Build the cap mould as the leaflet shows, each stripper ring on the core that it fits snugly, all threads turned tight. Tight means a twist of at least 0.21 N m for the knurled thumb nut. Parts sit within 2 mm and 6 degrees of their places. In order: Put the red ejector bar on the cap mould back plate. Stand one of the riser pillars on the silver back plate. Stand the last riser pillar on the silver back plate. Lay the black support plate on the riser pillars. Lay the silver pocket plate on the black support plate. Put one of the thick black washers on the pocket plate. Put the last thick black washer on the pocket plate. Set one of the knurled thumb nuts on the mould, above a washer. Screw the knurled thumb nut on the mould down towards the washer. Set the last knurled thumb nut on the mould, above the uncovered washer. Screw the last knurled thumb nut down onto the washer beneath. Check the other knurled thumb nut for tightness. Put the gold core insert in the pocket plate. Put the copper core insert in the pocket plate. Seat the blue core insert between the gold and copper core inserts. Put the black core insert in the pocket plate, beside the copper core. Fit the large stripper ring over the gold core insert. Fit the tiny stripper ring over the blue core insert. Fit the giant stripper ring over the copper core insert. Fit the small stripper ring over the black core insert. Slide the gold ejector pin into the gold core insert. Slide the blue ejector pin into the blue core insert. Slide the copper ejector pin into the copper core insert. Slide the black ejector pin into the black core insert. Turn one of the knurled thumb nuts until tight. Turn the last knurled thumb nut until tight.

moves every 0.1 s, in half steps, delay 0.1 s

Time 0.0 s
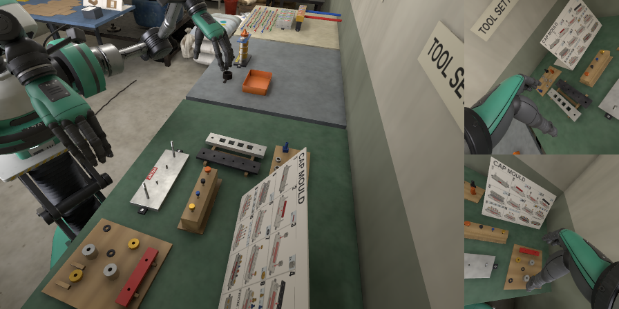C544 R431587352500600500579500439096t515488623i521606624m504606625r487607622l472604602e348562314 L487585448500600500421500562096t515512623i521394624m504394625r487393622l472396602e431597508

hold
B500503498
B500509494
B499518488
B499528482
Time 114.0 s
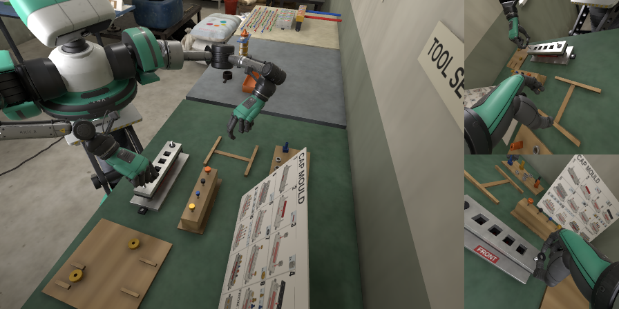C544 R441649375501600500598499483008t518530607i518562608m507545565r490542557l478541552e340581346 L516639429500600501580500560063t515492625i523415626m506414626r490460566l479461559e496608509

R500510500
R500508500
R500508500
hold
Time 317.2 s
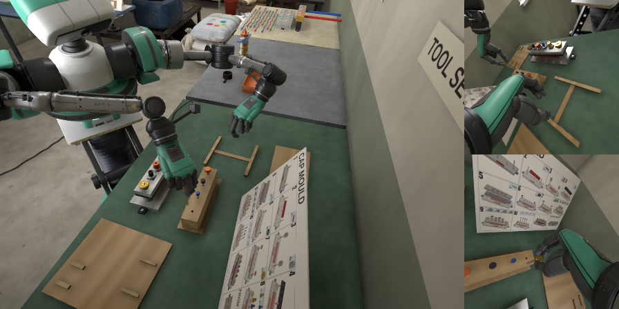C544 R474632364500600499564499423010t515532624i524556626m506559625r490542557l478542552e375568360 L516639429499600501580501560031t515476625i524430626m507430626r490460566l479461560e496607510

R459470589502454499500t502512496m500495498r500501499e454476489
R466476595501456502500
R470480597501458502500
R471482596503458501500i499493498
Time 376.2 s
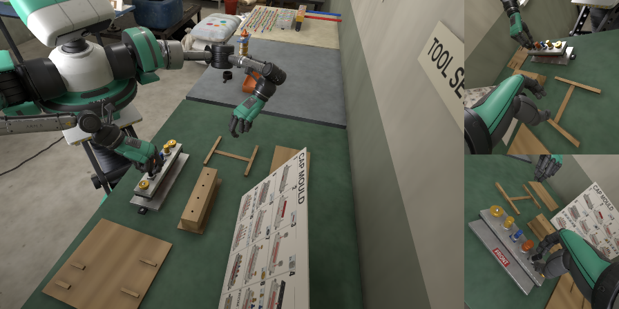C544 R443645385503600498600497509021t515529624i523566626m507565626r490540560l478540554e343579346 L516639429499600501580501560031t515476625i524430626m507430626r490460566l479461560e496607510

R502478504m500500499r500500502
R505460511500498500500r500500502l500499504
R517456539500492500500r500500502l500500502e524476508
R526462567501486502500t500497500i500503500m500502500r500500502l500500501e549470514
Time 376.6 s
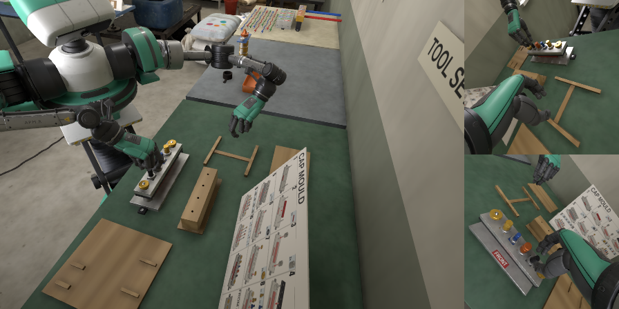C544 R444639387503600498599497510021t515529624i523565626m507565625r490540564l479539559e345576348 L515639429499600501580501560031t515476625i524430626m507430626r490460566l479461560e496607510

R533472586501482502500t500491500i500508500m500508500r500500502e564472518
R535486594503482501500t500490500i500509500m500509500
R530498597503480501500
R522512594503478501500
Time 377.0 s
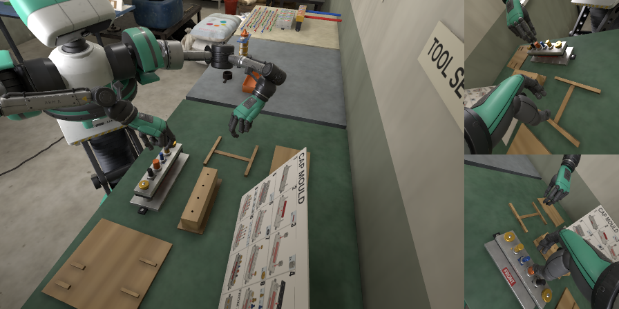C544 R451634406502600499597498523037t515521624i523573626m507573625r490540566l479539559e360572352 L516639429499600501580501560031t515476625i524430626m507430626r490460566l479461560e496608510

R512524579502482499500
R506530562502486499500e544504516
R503526538500490500500
R502520517500494500500
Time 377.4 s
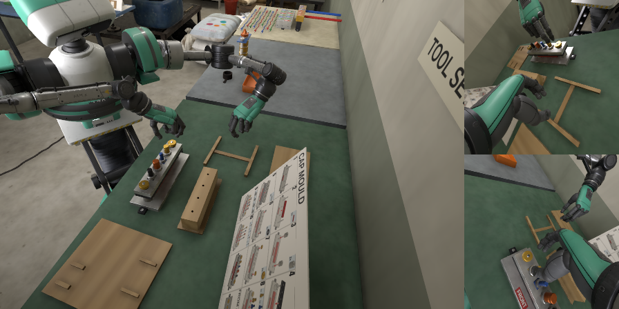C544 R453640422501600500594499535040t515519624i524574626m507575625r490540566l479539559e371573356 L516639429499600501580501560031t515476625i524430626m507430626r490460566l479461560e496608510

R498514505
hold
R499502498
R500500500
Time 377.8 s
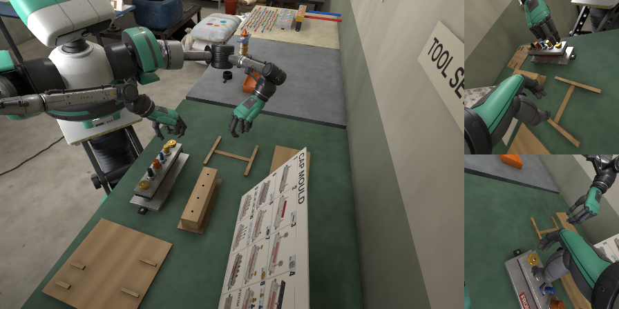C544 R453642423501600500593499537040t515519624i524574626m507575625r490540566l479539559e371574356 L516639429499600501580501560031t515476625i524430626m507430626r490460566l479461560e496608510

hold
hold
hold
R501516497
R501532497
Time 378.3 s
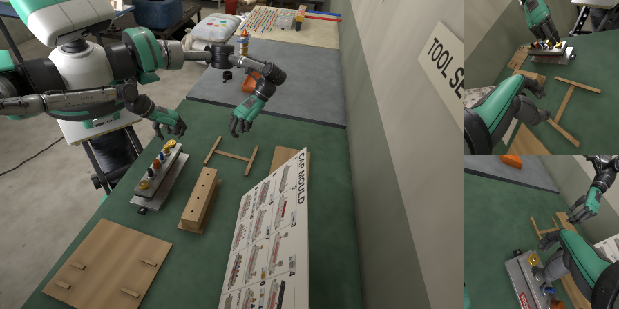C544 R454642423501600500593499537040t515519624i524574626m507575625r490540566l479539559e372575355 L516639429499600501580501560031t515476625i524430626m507430626r490460566l479461560e496607510

R502534499
R500530500500496500500
R500518500500478500500
R500506500500456500500
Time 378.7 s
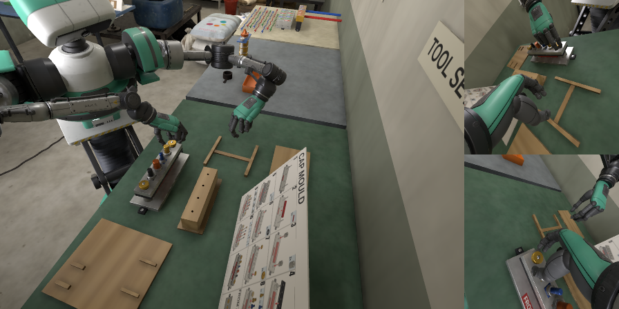C544 R454649423501600500592499540040t515519624i524574626m507575625r490540566l479539559e373579355 L516639429499600501580501560031t515476625i524430626m507430626r490460566l479461560e496608510

R500500500500446500500
R502498499500448500500t500504500i500497500m499498500
R502498499502468499500t500506500i500494500m499495500
R500498500502488499500
